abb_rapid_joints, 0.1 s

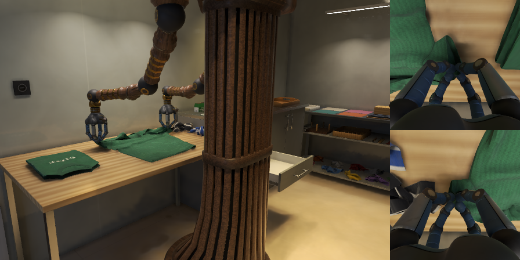R joints 7 38 2 50 -1 -88 -53, 801 -342 861, 0 0 -100, 71 71 0, 8, tips 0 -14 174, 13 0 173, 0 14 173, -12 0 173. L joints -25 45 60 56 -38 -84 -66, 791 253 866, 0 0 -100, -70 71 0, 5, tips 0 13 174, 9 0 172, 2 -12 173, -13 1 173. Torso joints 549. Base. Camera -834 1048 1319, 68 -70 -22, -72 -69 0
T_ROB_R: MoveAbsJ [7.3,38.3,1.5,50.0,-1.0,-87.9,-53.4], vmax, fine, tool0;
T_ROB_R: g_MoveTo 8.3;
T_ROB_R: Set_thumb [0.0,-13.7,174.1];
T_ROB_R: Set_index [13.2,-0.2,173.4];
T_ROB_R: Set_middle [-0.1,14.2,173.3];
T_ROB_R: Set_ring [-12.2,-0.2,173.1];
T_ROB_L: MoveAbsJ [-25.0,45.2,59.7,55.8,-37.7,-84.2,-66.2], vmax, fine, tool0;
T_ROB_L: g_MoveTo 5.5;
T_ROB_L: Set_thumb [0.0,13.2,173.9];
T_ROB_L: Set_index [9.4,-0.5,171.8];
T_ROB_L: Set_middle [1.8,-11.9,172.9];
T_ROB_L: Set_ring [-13.5,0.9,172.7];
Set_torso [549.3];
Set_base [0.0,0.0,0.0];

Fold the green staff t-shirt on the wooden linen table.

T_ROB_R: MoveAbsJ [7.1,37.9,1.5,50.2,-1.0,-87.7,-53.2], vmax, fine, tool0;
T_ROB_R: g_MoveTo 0.0;
T_ROB_R: Set_thumb [0.0,6.7,159.6];
T_ROB_R: Set_index [-18.4,-0.4,148.8];
T_ROB_R: Set_middle [-0.1,-16.6,149.8];
T_ROB_R: Set_ring [17.4,-0.1,149.6];
T_ROB_L: MoveAbsJ [-23.9,45.6,59.3,55.6,-37.9,-84.5,-66.9], vmax, fine, tool0;
T_ROB_L: g_MoveTo 0.0;
T_ROB_L: Set_thumb [0.0,-7.1,159.4];
T_ROB_L: Set_index [-18.2,0.2,149.2];
T_ROB_L: Set_middle [-0.3,19.1,148.0];
T_ROB_L: Set_ring [16.4,0.2,149.9];
Set_base [0.1,0.0,0.0];
